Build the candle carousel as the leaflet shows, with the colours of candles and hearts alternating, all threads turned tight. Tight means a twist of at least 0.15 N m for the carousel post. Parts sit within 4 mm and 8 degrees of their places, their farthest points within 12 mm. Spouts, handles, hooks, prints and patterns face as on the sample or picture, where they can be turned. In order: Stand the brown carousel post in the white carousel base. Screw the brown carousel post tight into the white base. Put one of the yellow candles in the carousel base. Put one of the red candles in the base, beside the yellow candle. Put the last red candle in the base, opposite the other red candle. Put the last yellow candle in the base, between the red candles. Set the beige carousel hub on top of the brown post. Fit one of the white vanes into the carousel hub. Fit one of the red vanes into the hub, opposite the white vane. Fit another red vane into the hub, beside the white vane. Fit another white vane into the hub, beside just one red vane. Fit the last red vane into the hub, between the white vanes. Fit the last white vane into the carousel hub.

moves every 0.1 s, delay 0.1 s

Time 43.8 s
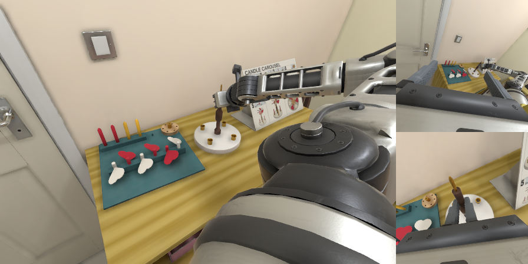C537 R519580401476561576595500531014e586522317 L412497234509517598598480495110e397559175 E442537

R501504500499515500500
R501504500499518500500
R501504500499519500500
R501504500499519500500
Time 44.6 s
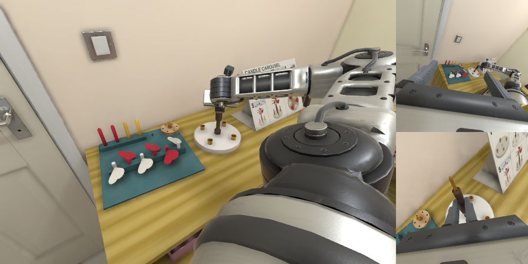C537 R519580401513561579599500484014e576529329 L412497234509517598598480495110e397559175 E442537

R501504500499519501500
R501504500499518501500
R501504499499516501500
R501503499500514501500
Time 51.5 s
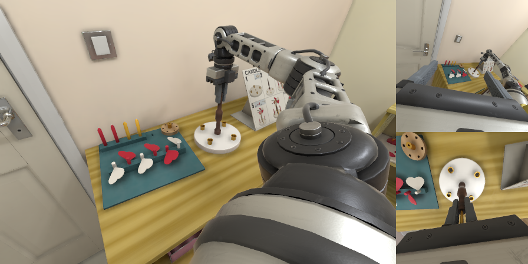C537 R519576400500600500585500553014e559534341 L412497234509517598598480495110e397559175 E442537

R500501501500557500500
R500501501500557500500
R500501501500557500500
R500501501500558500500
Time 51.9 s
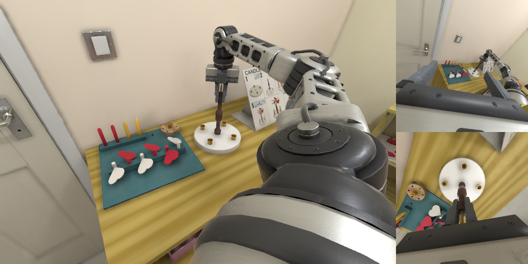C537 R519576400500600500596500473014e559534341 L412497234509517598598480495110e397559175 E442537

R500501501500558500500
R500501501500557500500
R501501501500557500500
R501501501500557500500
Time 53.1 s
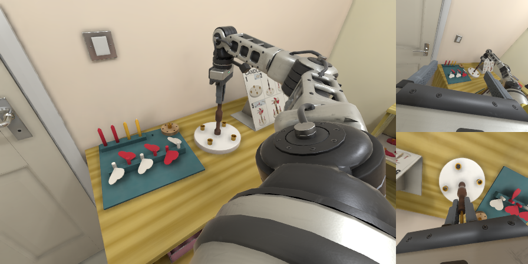C537 R519577400501600500454500411014e558534342 L412498234509517598598480495110e397559175 E442537

hold
hold
R499500500500496500500
R500500500500477500500
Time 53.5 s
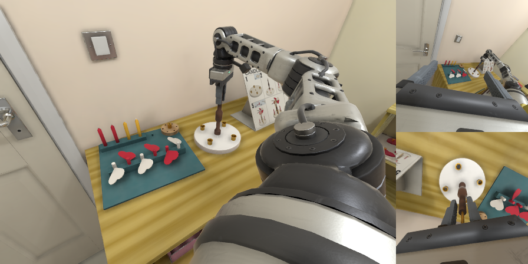C537 R519577400501600500454500411024e559534341 L412498234509517598598480495110e397559175 E442537

R500500500500456500500
R500500500500445500500
R500500500500443500500
R500500500500443500500
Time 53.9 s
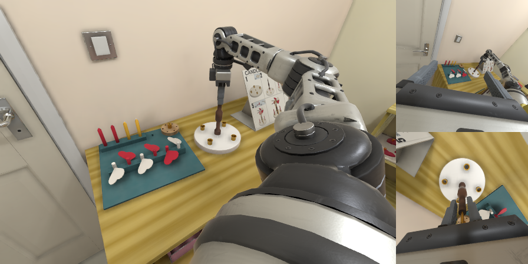C537 R519577400501600500505500400024e559534341 L412498234509517598598480495110e397559175 E442537

R500499500500443500500
R500499500500442500500
R500500500500442500500
R500500500500443501500
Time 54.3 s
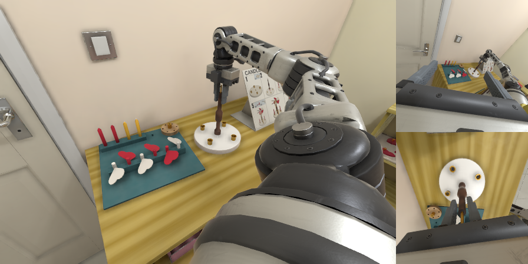C537 R519577400501600500578500437024e559534341 L412498234509517598598480495110e397559175 E442537

R500500500500443501500
R500500501500443500500
R499500501501443500500
R499500500500443500500
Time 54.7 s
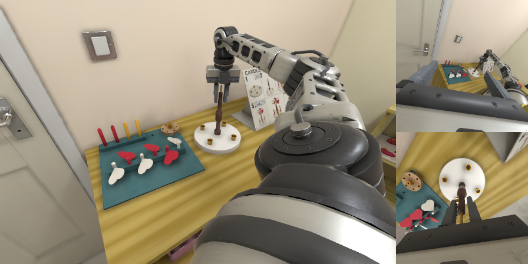C537 R519577400500600500599500515024e559534341 L412498234509517598598480495110e397559175 E442537

R500499499500443500500
R500500500500442500500
R500500500500442500500
R500500500500443500500
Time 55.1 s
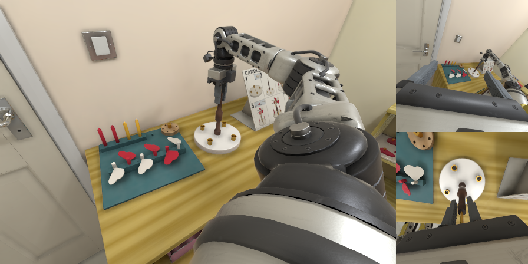C537 R519577400500600500555500584024e559534341 L412498234509517598598480495110e397559175 E442537

R500500500500443500500
R500500500500443500500
R500500500500443500500
R500500500500443500500
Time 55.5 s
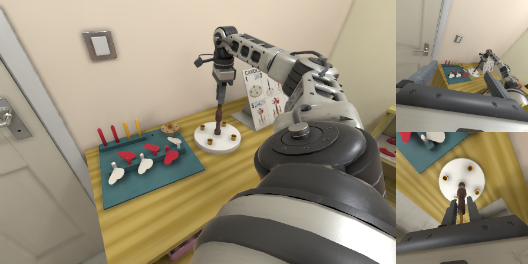C537 R519577400500600500475500597024e559534341 L412498234509517598598480495110e397559175 E442537

R500500500500443500500
R500500500500443500500
R500499500500443500500
R500499500500443500500
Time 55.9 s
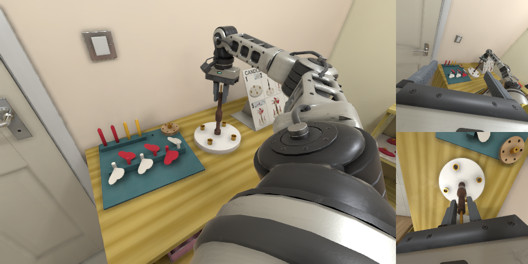C537 R519577400500600499412500547024e558534341 L412498234509517598598480495110e397559175 E442537

R501500500500446500500
R501501500500466500500
R500500500500487500500
hold
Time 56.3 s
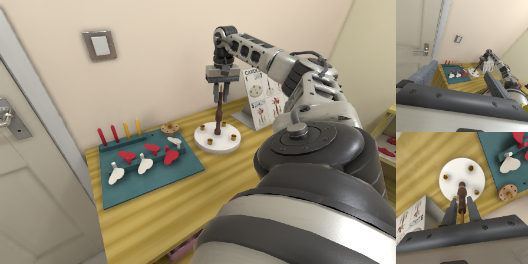C537 R519576400500600499402500479024e558534341 L412498234509517598598480495110e397559175 E442537

R500500500500500500486
hold
hold
hold
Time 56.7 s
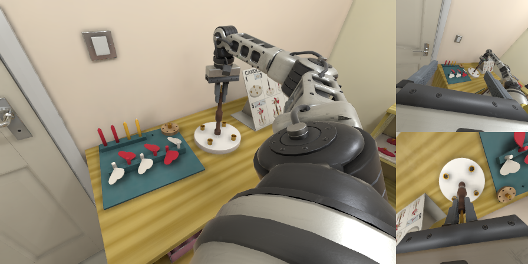C537 R519576400500600499403500476014e558534342 L412498234509517598598480495110e397559175 E442537

R500500500500504500495
R500500500500523500500
R500500500500544500500
R500500500500555500500
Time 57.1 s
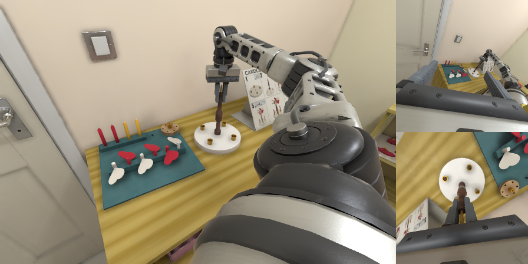C537 R519576400500600499400500499014e558534341 L412498234509517598598480495110e397559175 E442537

R500500500500557500500
R500500500500557500500
R500501500500557500500
R500501500500558500500
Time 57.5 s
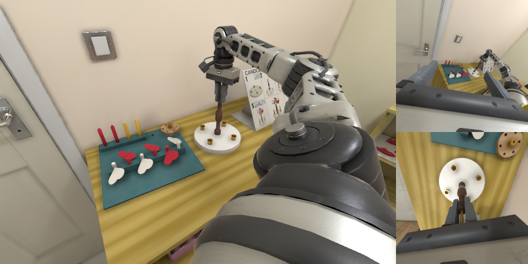C537 R519576400500600500431500572014e559534341 L412498234509517598598480495110e397559175 E442537

R500501500500558500500
R500501501500557500500
R499501501500557500500
R499501501500557500500
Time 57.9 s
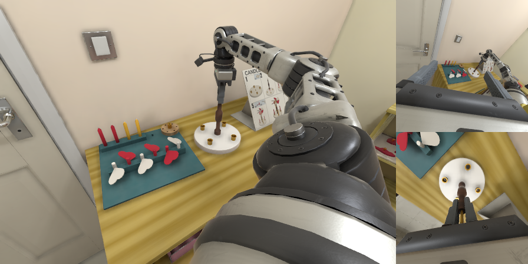C537 R519576400500600500508500600014e559534341 L412498234509517598598480495110e397559175 E442537

R500501501500557500500
R500501501500557500500
R500501501500558500500
R500501501500558500500
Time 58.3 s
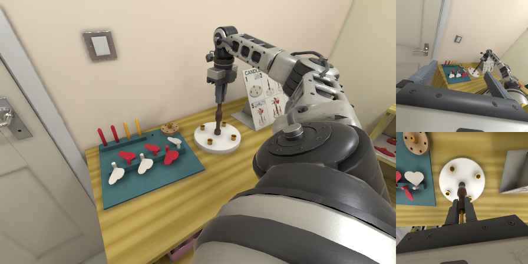C537 R519576400500600500579500562014e559534341 L412498234509517598598480495110e397559175 E442537

R500501501500557500500
R500501501500557500500
R500501501500557500500
R500501501500558500500
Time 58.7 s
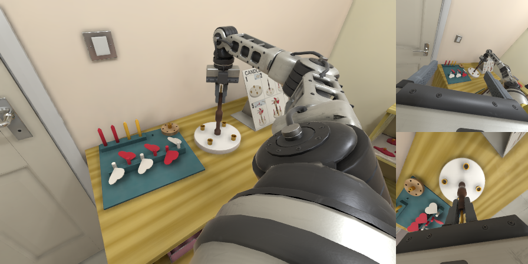C537 R519576400500600500599500483014e559534341 L412498234509517598598480495110e397559175 E442537

R500501501500558500500
R500501501500557500500
R500501501500557500500
R501501501500557500500
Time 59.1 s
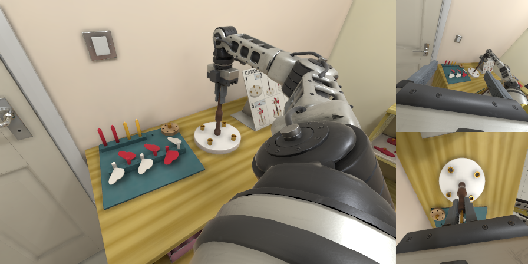C537 R519577400500600500553500415014e559535341 L412498234509517598598480495110e397559175 E442537

R501501501500557500500
R501501501500558500500e502497500
R501501501500554500500
R500501501500534500500
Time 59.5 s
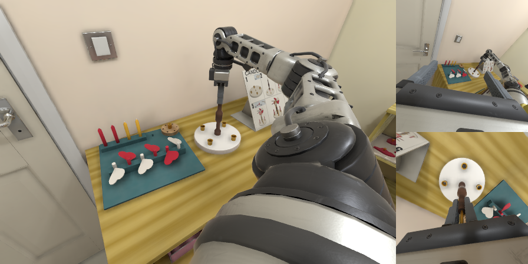C537 R519577400500600500473500404014e559535342 L412498234509517598598480495110e398560175 E442537

R500501501500513500500
hold
hold
R501501500500500500510
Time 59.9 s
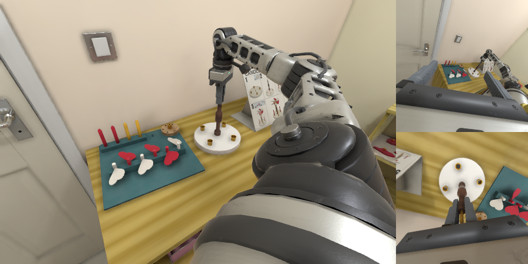C537 R519577400500600500454500411014e558535342 L412498234509517598598480495110e398560175 E442537

hold
hold
hold
R500500500500496500500
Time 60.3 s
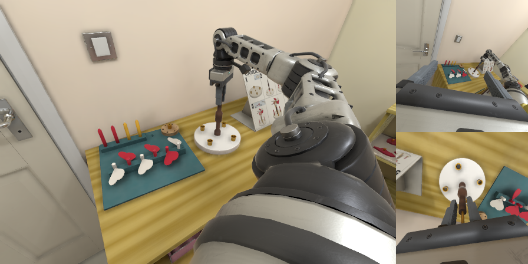C537 R519578400500600500454500411024e558535341 L412498234509517598598480495110e398560175 E442537

R500500500500477500500
R500500500500456500500
R499499500500445500500
R500499500501443500500
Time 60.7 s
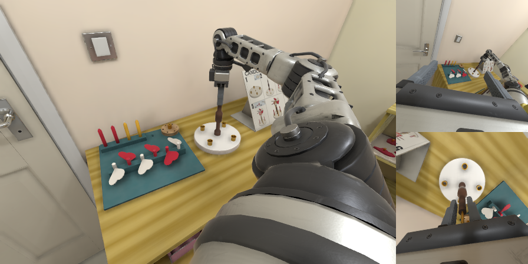C537 R519578400501600500495500400024e559535341 L412498234509517598598480495110e398560175 E442537

R500500500500442500500
R500500500500442500500
R499500501500443500500
R500500500500443500500
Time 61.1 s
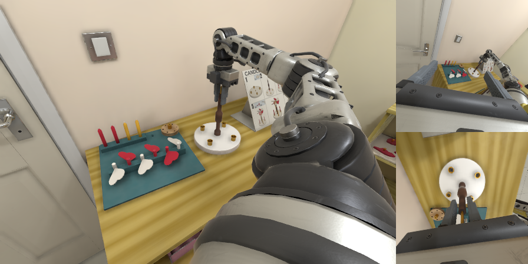C537 R519577400500600500571500430024e559535341 L412498234509517598598480495110e398560175 E442537

R500500500500443500500
R500500500500443500500
R500500500500443500500
R500500500500443500500
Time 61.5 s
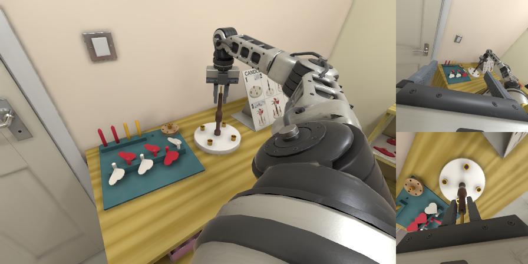C537 R519577400500600500600500505024e559535341 L412498234509517598598480495110e398560175 E442537

R500499500500443500500
R500499500500443500500
R500500500500442500500
R500501500500442500500
